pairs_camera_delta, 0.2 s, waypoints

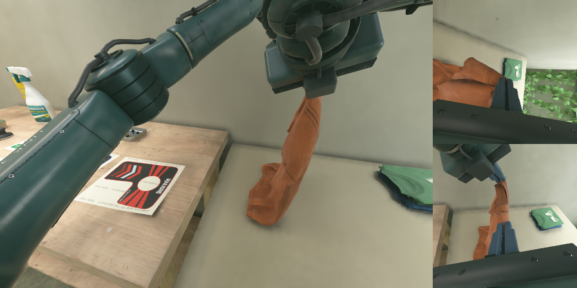R 172 -100 287, 52 7 85, 85 -14 -51, 3. L 239 -180 408, 72 48 50, 69 -40 -60, 3. Base. Head 12 30. Camera 400, 0 -87 -50

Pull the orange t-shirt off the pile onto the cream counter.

R: position x=-1 y=+0 z=+0 rotation rx=+0.0 ry=-0.1 rz=+0.0 grip=-2 | L: position x=-1 y=-1 z=+1 rotation rx=+0.0 ry=+0.0 rz=+0.0 grip=-1 | base forward=+0 left=+0 turn_left=-0.1 | head pan=-0.1 tilt=+0.0
